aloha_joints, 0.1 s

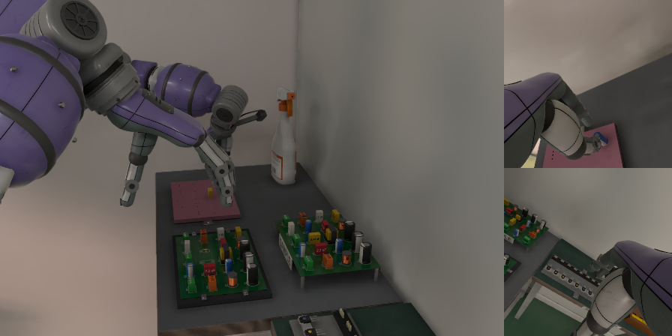R joints 156 65 -71 120 -88 101 -126, 459 -238 285, 0 0 -100, 100 0 0, 96, tips 15 -12 123, 21 106 124, 4 106 125, -13 107 122. L joints 152 48 -126 79 80 -102 132, 569 429 60, -1 4 -100, 29 -96 -4, 9, tips 15 -30 124, 15 -64 126, 7 -44 74, -10 -40 66. Torso joints 224. Base. Camera 467 -822 546, 14 92 -37, 99 -15 -1
[2.645, 0.834, -2.198, 1.385, 1.395, -1.780, 2.297, 0.09, 0.015, -0.030, 0.124, 0.015, -0.064, 0.126, 0.007, -0.044, 0.074, -0.010, -0.040, 0.066, 2.730, 1.139, -1.245, 2.088, -1.537, 1.763, -2.200, 1.00, 0.015, -0.012, 0.123, 0.021, 0.106, 0.124, 0.004, 0.106, 0.125, -0.013, 0.107, 0.122, 0.224, 0.000, 0.000, 0.000]

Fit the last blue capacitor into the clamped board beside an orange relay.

[2.619, 0.836, -2.196, 1.392, 1.385, -1.763, 2.316, 0.09, 0.016, -0.031, 0.124, 0.015, -0.063, 0.126, 0.007, -0.044, 0.074, -0.010, -0.040, 0.066, 2.730, 1.139, -1.244, 2.088, -1.537, 1.763, -2.200, 1.00, 0.015, -0.012, 0.123, 0.021, 0.106, 0.124, 0.004, 0.106, 0.125, -0.013, 0.107, 0.122, 0.224, 0.000, 0.000, 0.000]
